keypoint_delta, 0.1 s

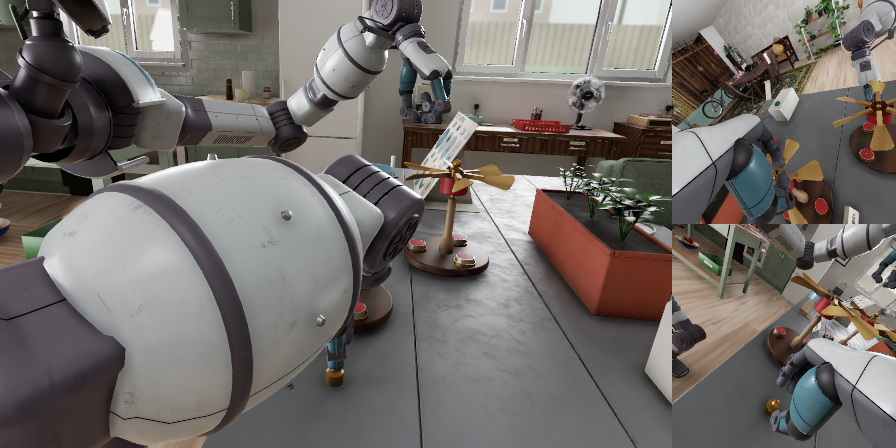R 12 343 489, 0 100 0, 4 0 100, 38, tips 21 29 153, 34 87 155, 9 87 155. L 179 102 913, 0 100 0, -61 0 79, 3, tips 24 -41 134, 27 -75 135, 9 -54 93. Base. Camera 406, 1 34 94, 100 -3 0

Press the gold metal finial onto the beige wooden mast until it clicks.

R500500500t500500500i500499500m500500500 L499500499504500497499500504t500500500i500500500m500500500 B500500500
